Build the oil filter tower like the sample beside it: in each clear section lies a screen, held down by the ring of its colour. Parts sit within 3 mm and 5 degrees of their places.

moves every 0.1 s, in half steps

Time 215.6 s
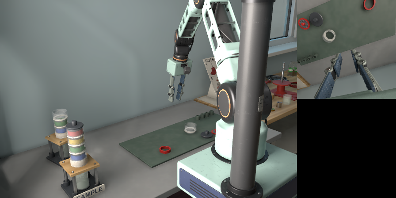C519 R529616577489598516415499447031e548503490

R594538539501508498500
R592538538500508500496
R595538537500508500500
R595538537501506498495
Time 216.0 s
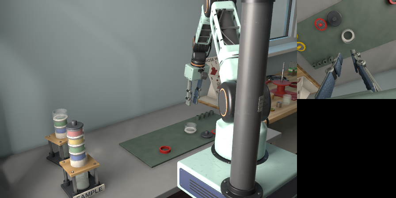C519 R550625585490598517412499453027e557511498

R593538537501506498500e535542534
R593538537500508500500e536548532
R594538539502508501500
R597538538503508499500
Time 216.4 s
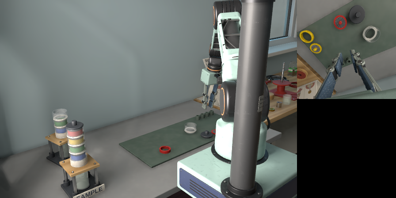C519 R571633593491598517410499457026e565522505

R594538539501508498500
R592540538501508498496
R592538538501508498500
R580538533502506501500
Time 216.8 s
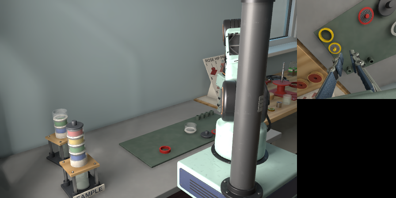C519 R589641601493598517408500462023e576538511

R552538522502504501500
R524530511
R507514503
R502502501
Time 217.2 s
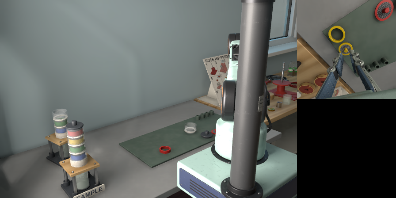C519 R599648604493598517407499464022e580548513

hold
hold
R499514502
R499528502
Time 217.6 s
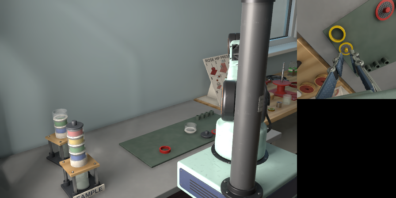C519 R599649605493598518407500464022e580548514

R499532502
R501524503
R500516500
R500510500
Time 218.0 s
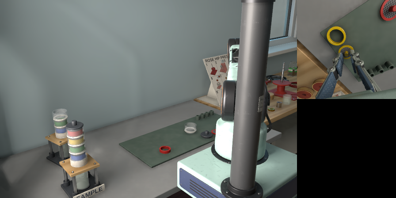C519 R599654605493598518407500464022e581552514

hold
hold
R500500500500500500487
hold
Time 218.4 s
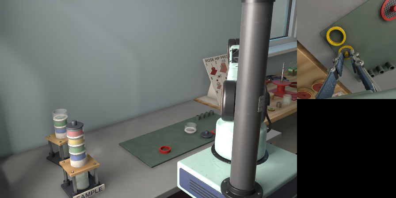C519 R599655605493598518407500464020e581553514

hold
hold
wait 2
R500500500500500500497
hold
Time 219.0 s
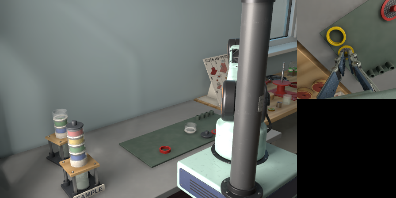C519 R599655605493598518407500464011e581553514

hold
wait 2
R496474498
R489450495
R461436484500498500500
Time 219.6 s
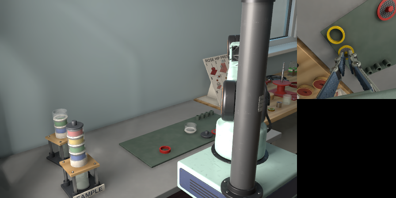C519 R598649605493598518407500464011e580548513

R433440473500494500500
R414444467500492500500
R411450463498494499500
R409454462498494499500
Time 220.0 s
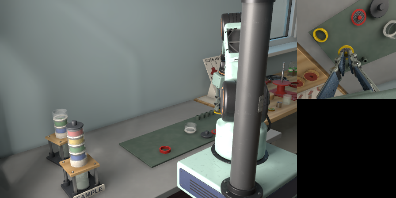C519 R581637598492598518408500460011e571528508

R409452462498492499500
R409452462497492501500
R409454464499492502500
R410456465499494502500
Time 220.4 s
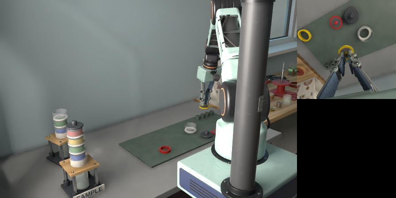C519 R561627590492598518411500455011e560515501

R411454463497494501500
R409452464498492499500
R409454464500492500500
R410454465499492502500
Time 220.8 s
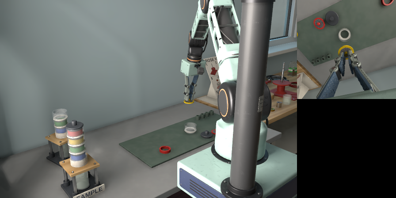C519 R541617582491598517413501450011e551505493

R409452464497492501500
R408454462498494499500
R407458463500494500500
R407460463499492502500
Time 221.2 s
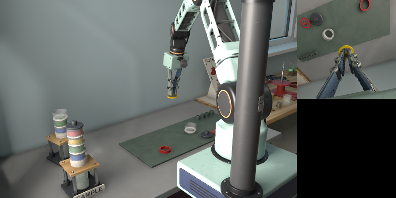C519 R521607574490598517416501446011e544499484

R408466462497492501500
R403470462500492500500
R401474461500492500500
R401478461499492502500
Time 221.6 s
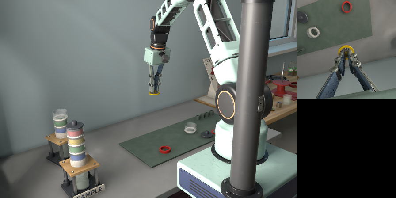C519 R500600565489598516419500441011e537496478

R401484461499492502500
R401490461500492500500
R401494461500492500500
R400498460500492500500
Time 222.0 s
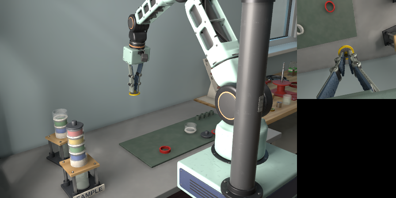C519 R478597556488598515423500436011e529497475

R399498462500492500500
R398500459499492502500
R400500460499492502500
R400500460500492500500
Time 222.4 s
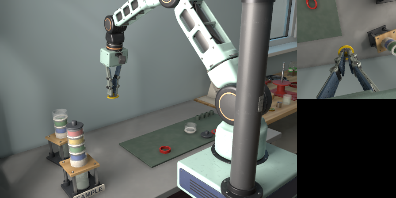C519 R455597547487598513427500432011e519501474

R401500461502492501500
R400500460501492503500
R400500460499492502500
R397502461500492500500
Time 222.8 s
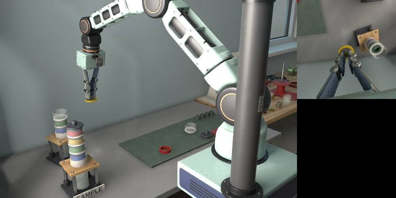C519 R434597538486598513431500427011e508508473

R397502461500492500500
R400500460501492503500
R405502463501492503500
R429512472500494500500
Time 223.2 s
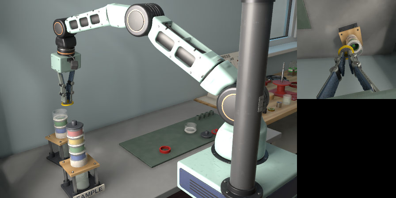C519 R412597530485598512436500423011e495521472

R458522485500496500500
R482518496
R495508497
R500502500
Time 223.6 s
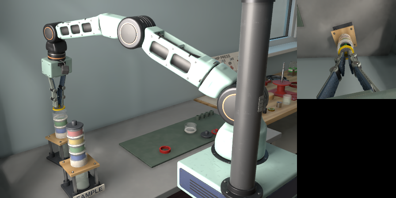C519 R406601527485598512437500422011e491528472

R502502501
hold
hold
hold
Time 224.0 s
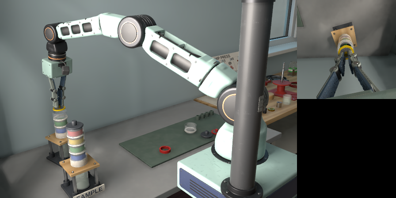C519 R406601528485598512437500422011e491527472

R499506502
R500514500501500498500
R500518500
R500518500
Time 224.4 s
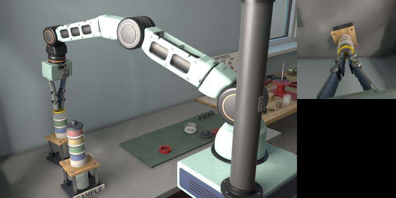C519 R406604528486598512437500422011e490528472

R500520500
R500524500
R500526500
R501522498
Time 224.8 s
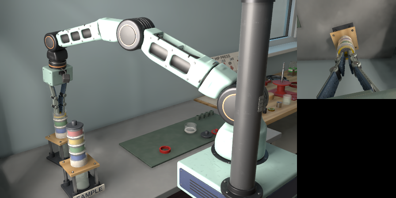C519 R406609528486598512437500422011e490529472

R501512498
hold
hold
R500500500500500500505
hold
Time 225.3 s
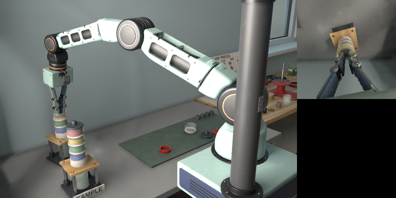C519 R406610527486598512437500422011e490529472

hold
hold
R500496500
R500476500
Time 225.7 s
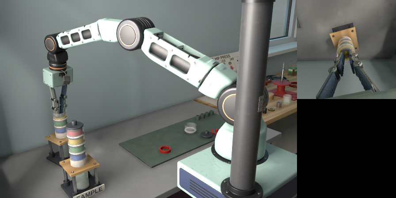C519 R406610527486598512437500422016e490529472

R502452501
R514432504
R533426511500500500497
R565444521
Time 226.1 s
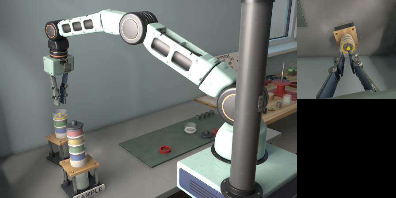C519 R409597529486598512437501422016e493523472

R592472530
R606490534498500499500
R606494534
R606498534
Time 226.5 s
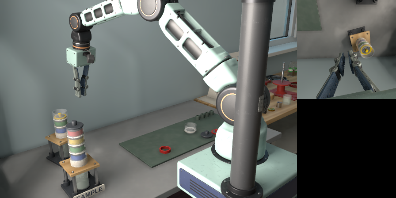C519 R431593536485598512437500422013e508507472

R604500533499500497497
R604500533
R606500534
R607500534
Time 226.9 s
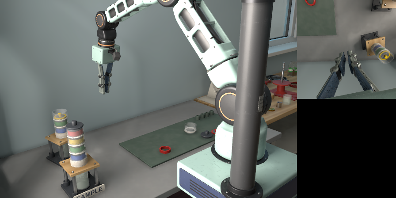C519 R454592543486598512437500422010e521499472

R606500534
R606500534499500497500
R606500534
R603500535498500499503
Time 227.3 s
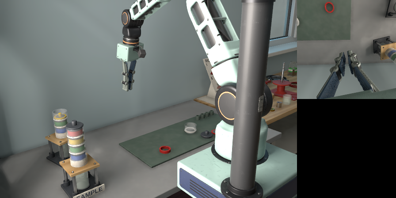C519 R477592550486598512437501422010e532494472

R604500533498500499497
R606500534
R604502533499502497500
R605506535
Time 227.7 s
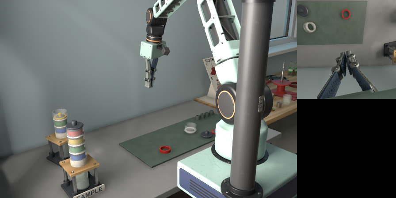C519 R500593558487599511437500422004e541492474

R605510535498500499495
R604516533
R602522532
R599528533499500497500
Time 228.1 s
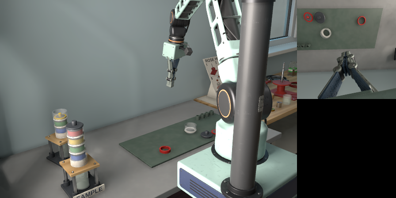C519 R523596565487599510437500422000e549493478

R598534532
R596542531
R596546531
R591552531
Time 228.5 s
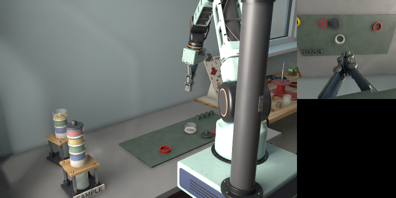C519 R544605572488599510437500422000e556498485

R590558529
R589558528
R589558528501500498500
R589558530
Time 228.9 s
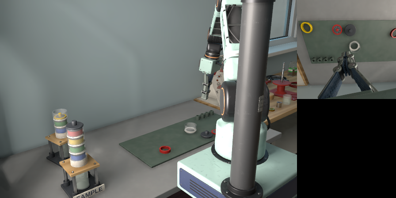C519 R564617578488599509437500422000e565507494

R588560530
R588558530
R588558530
R588560530501500498500
